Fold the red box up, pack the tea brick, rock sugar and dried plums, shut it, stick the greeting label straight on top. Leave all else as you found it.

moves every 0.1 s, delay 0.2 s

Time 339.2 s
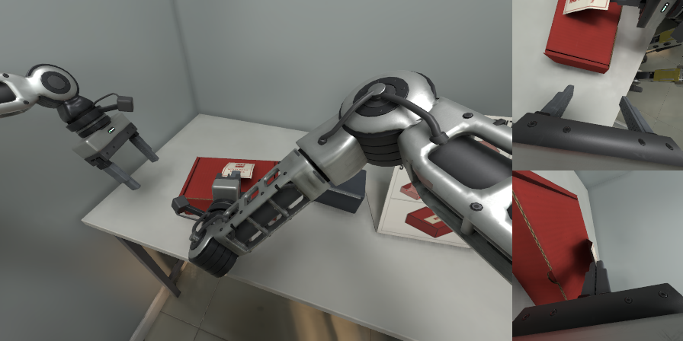C543 R489588334507521598502402521000e538532298 L436582332542591497492500400084e381523269 E503543

R500514496e505521499
R500511496e501517498
R499506498e501508499
R500502499500500500510e502503500
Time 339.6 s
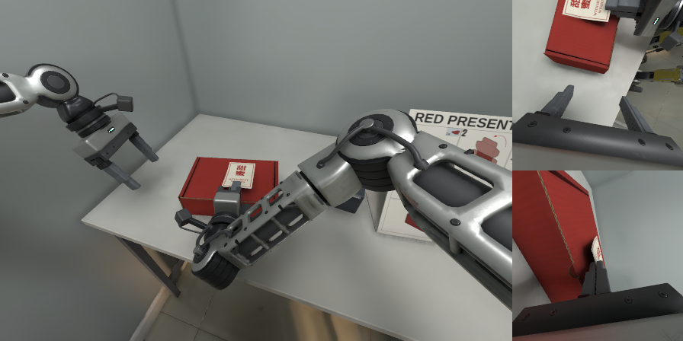C543 R488594332507521598502402521000e540541298 L436582332542591497493500400084e381523269 E503543

R500499500500500500507e502502500
R500498500500500500509e503504500
R500497500
R500496499
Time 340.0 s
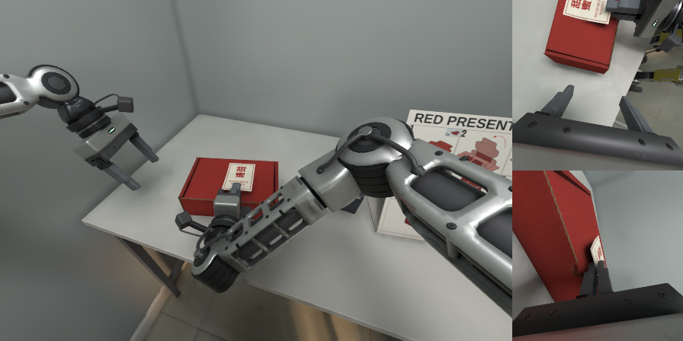C543 R488594332507521598502402521004e541542298 L436582332542591497493500400084e381523269 E503543

R499497491
R499498483
R498498479
R498498481
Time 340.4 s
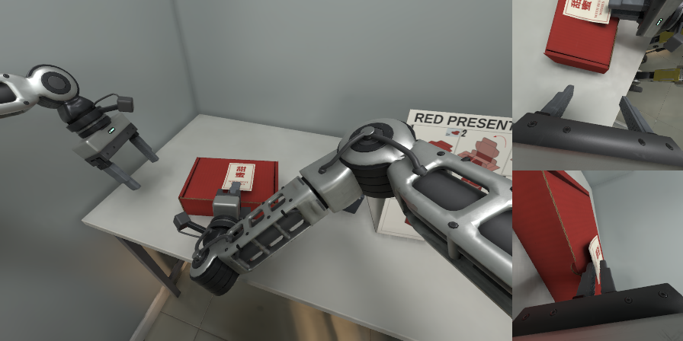C543 R488593330507521598502402521010e541542298 L436582332542591497492500400084e381523269 E503543

R499499488
hold
hold
R500500500
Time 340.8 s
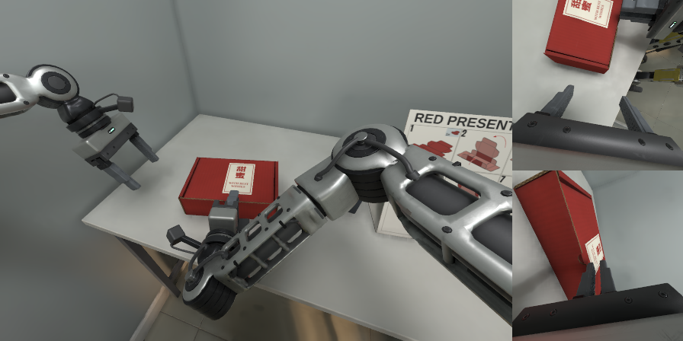C543 R488592323507521598502402521010e539544297 L436582332542591497492500400084e381523269 E503543

R500499501498500500496
R500495506486500500500
R501490513474500501495
R502490521471500502500e533478507
R502495529473500503500e531480505
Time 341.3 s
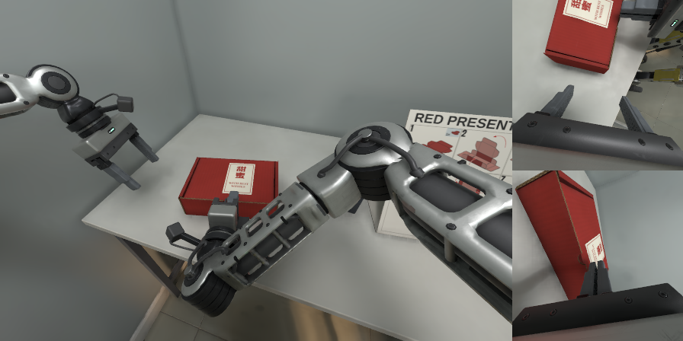C543 R488592324507529596502404529003e542542298 L436582332542591497492500400084e381523269 E503543

R503501538476500502500
R503506545479500502500
R504507548480500502500
R504510544482499502500
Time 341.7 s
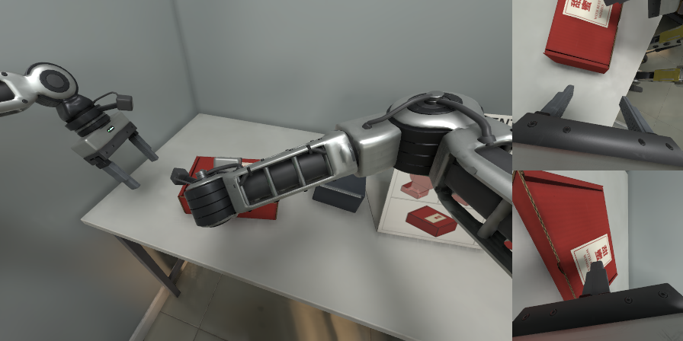C543 R489588336506564577505423564000e554533300 L436581332542591497492500400084e381523269 E503543

R502514528489499501500
R501516510
R500506501
R500494496
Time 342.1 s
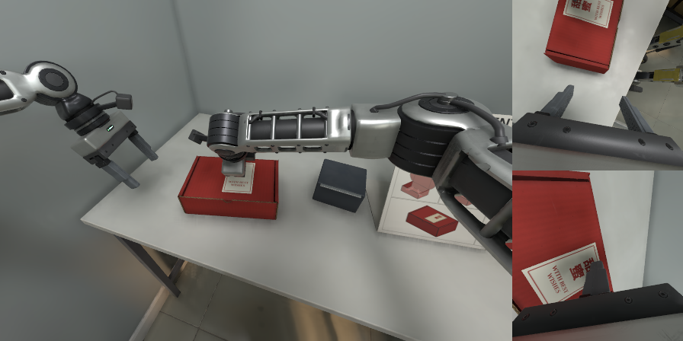C543 R490593354504581558506442581000e555536300 L436581332542591497493500400084e381523269 E503543

R499492482e505493500 L500500500
R498497468e505494500
R498506475
R499512490
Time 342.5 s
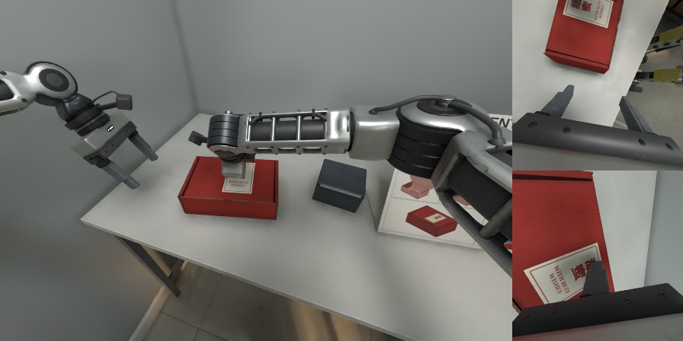C543 R490593349504581559506441581000e557535300 L436582332542591497493500400084e381523269 E503543

R500504499
R500493497
R499491482
R498497468
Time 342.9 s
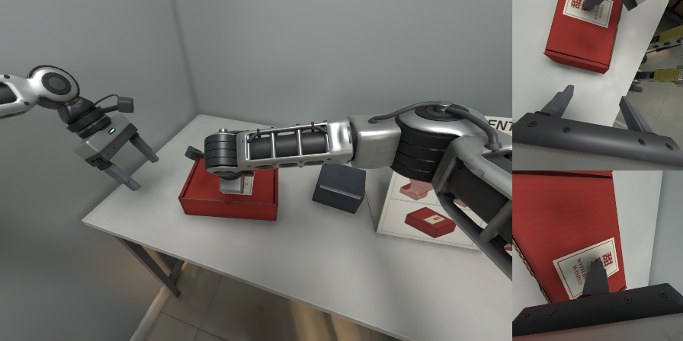C543 R489596344504581559506441581000e557537300 L436582332542591497492500400084e381523269 E503543

R498506475
R499511491
R500503499
R500493500
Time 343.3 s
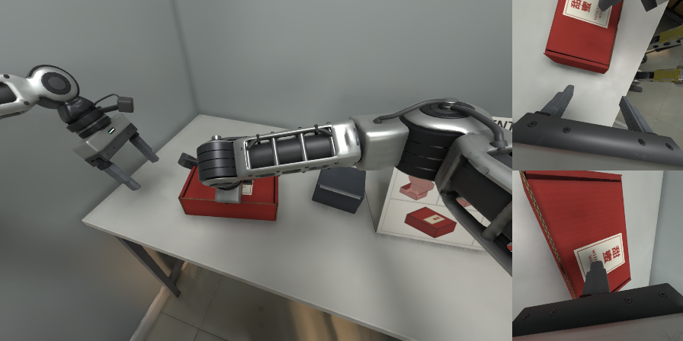C543 R489595335504581559506441580000e557537300 L436582332542591497492500400084e381523269 E503543

R500492500
hold
R500499501
hold
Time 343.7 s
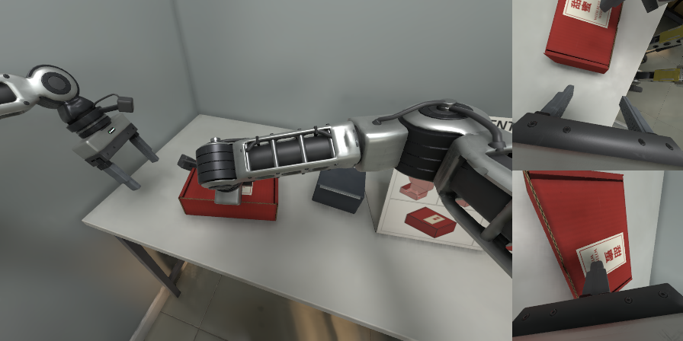C543 R489594335504581559506441580000e557537300 L436582332542591497492500400084e381523269 E503543

hold
hold
R505486491500500500540
R513472483500500500540e514481501
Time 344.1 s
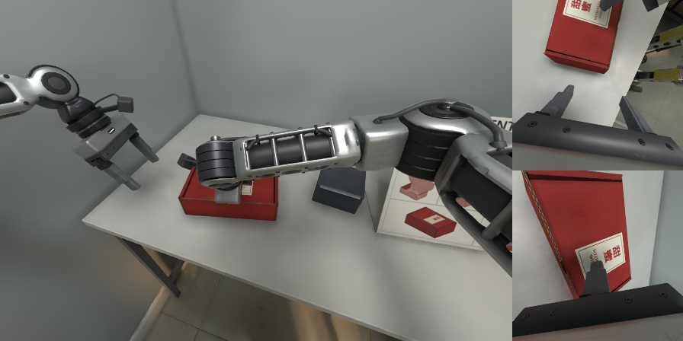C543 R489593335504581559506441581000e557536300 L436582332542591497493500400084e381523269 E503543

R527471483500500500538
R539479486500501500528
R545482489
R546483489499500500512
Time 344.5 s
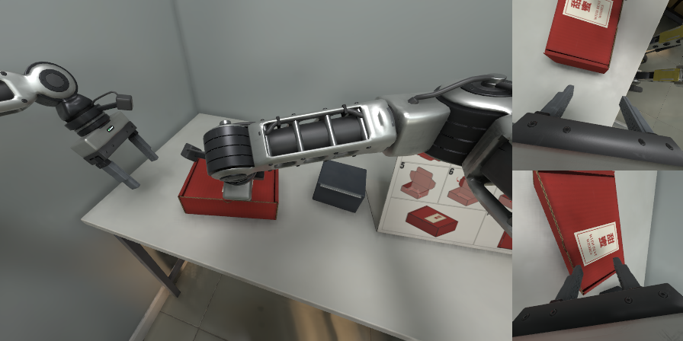C543 R497583329504581559506441580067e564530300 L436581332542591497492500400084e381523269 E503543

R546482489
R543484489
R528490493
hold
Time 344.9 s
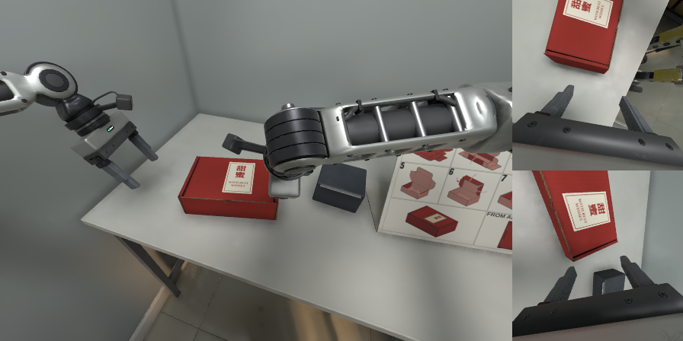C543 R518574323504581559506441581080e587525293 L436581332542591497492500400084e381523269 E503543

hold
R500501500
Re500495500
hold
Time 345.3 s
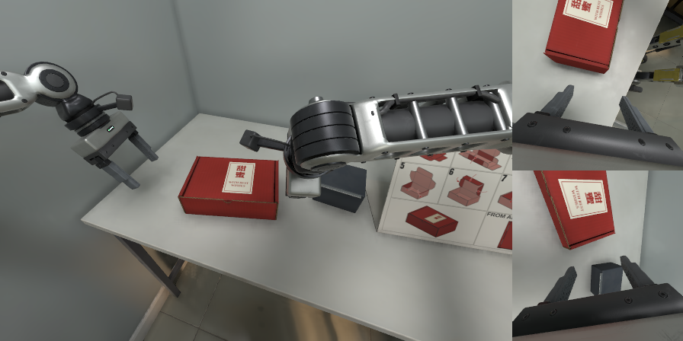C543 R520573323504581559506441581080e590524292 L436581332542591497493500400084e381523269 E503543

hold
hold
hold
hold
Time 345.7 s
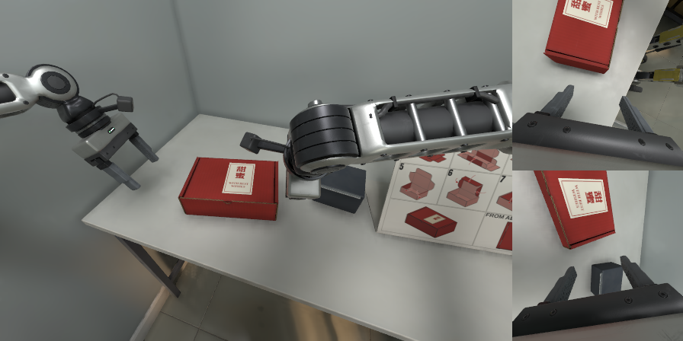C543 R520574323504581558506441581080e590524292 L436582332542591497493500400084e381523269 E503543

hold
hold
hold
hold
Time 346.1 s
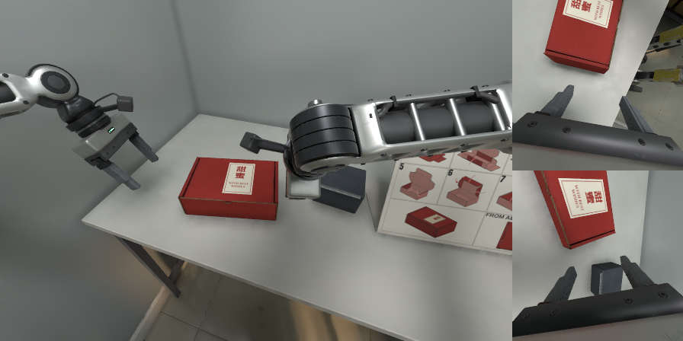C543 R520574323504581558506441581080e590524292 L436582332542591497492500400084e381523269 E503543

hold
hold
hold
hold
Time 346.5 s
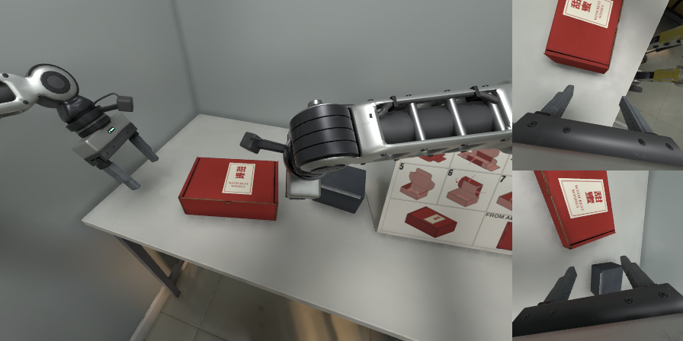C543 R520574323504581558506441581080e590524292 L436582332542591497492500400084e381523269 E503543

done
